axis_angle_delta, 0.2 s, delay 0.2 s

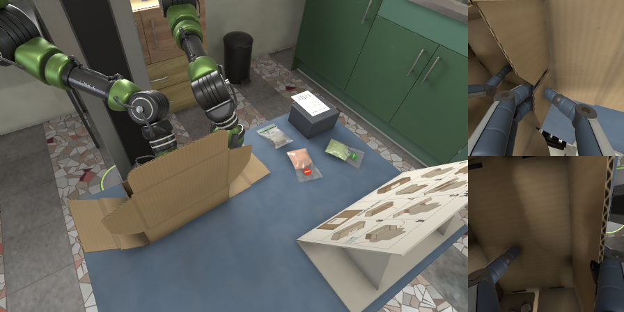R 425 14 17, 1 0 -100, -100 1 -1, 85, tips 0 -51 145, 12 51 146, -12 52 146. L 480 124 43, 36 -43 -83, 19 90 -38, 0, tips 0 5 144, 12 -11 147, -12 -9 147. Base. Camera 852 -83 640, -53 36 -77, 53 85 3

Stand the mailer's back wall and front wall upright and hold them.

right position: 0.0 -0.1 -1.0; rotation: -0.11 0.99 -0.12 2.8; gripper: 8.3; thumb: 0.0 0.1 0.1; index: 0.0 -0.2 0.0; middle: 0.0 -0.3 0.1
left position: 0.4 0.2 1.6; rotation: 0.05 0.42 0.91 4.7; thumb: 0.0 -0.1 0.0; index: 0.0 0.2 -0.1; middle: 0.0 0.3 -0.1
base: 0.0 0.0 0.0
